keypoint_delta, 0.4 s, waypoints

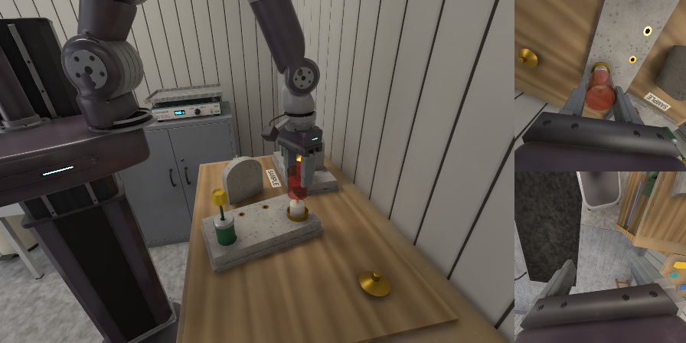R -370 111 122, 0 100 0, 87 0 50, 94. L 77 289 491, 0 100 0, -52 0 85, 48. Base. Camera 460, -3 48 88, 100 7 0

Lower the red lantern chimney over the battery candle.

R500500500500500500500500500 L500507501503499496498499504 B500500500
